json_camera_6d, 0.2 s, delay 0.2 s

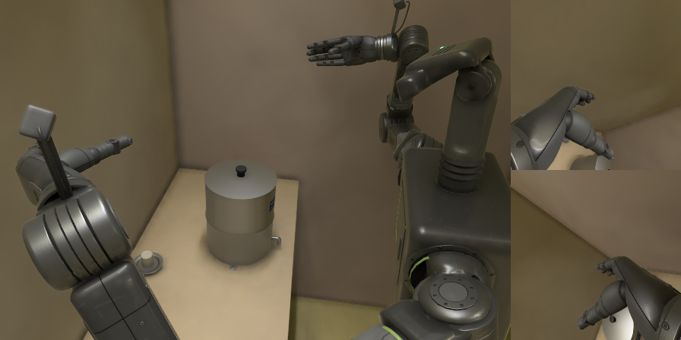R 169 -306 1000, -94 25 -24, -32 -34 89, 96, tips 15 -12 123, 21 106 124, 4 106 125, -13 107 122, -28 104 102. L -233 -33 532, 14 -45 89, 98 -6 -18, 96, tips 15 12 123, 21 -106 124, 4 -106 125, -13 -107 122, -28 -104 102. Base. Camera 854, 4 -84 -54
{"right": {"position": [0.169, -0.306, 1.000], "rotation": [-0.146, -0.907, -0.395, -0.317, -0.335, 0.887], "gripper": 0.096, "thumb": [0.015, -0.012, 0.123], "index": [0.021, 0.106, 0.124], "middle": [0.004, 0.106, 0.125], "ring": [-0.013, 0.107, 0.122], "little": [-0.028, 0.104, 0.102]}, "left": {"position": [-0.233, -0.033, 0.532], "rotation": [-0.134, -0.894, -0.429, 0.982, -0.060, -0.181], "gripper": 0.096, "thumb": [0.015, 0.012, 0.123], "index": [0.021, -0.106, 0.124], "middle": [0.004, -0.106, 0.125], "ring": [-0.013, -0.107, 0.122], "little": [-0.028, -0.104, 0.102]}, "base": [0.000, 0.000, 0.000]}

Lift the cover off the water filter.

{"right": {"position": [0.167, -0.305, 1.000], "rotation": [-0.146, -0.907, -0.395, -0.317, -0.336, 0.887], "gripper": 0.096, "thumb": [0.015, -0.012, 0.123], "index": [0.021, 0.106, 0.124], "middle": [0.004, 0.106, 0.125], "ring": [-0.013, 0.107, 0.122], "little": [-0.028, 0.104, 0.102]}, "left": {"position": [-0.234, -0.032, 0.532], "rotation": [-0.134, -0.894, -0.428, 0.982, -0.060, -0.181], "gripper": 0.096, "thumb": [0.015, 0.012, 0.123], "index": [0.021, -0.106, 0.124], "middle": [0.004, -0.106, 0.125], "ring": [-0.013, -0.107, 0.122], "little": [-0.028, -0.104, 0.102]}, "base": [0.011, -0.046, 0.051]}
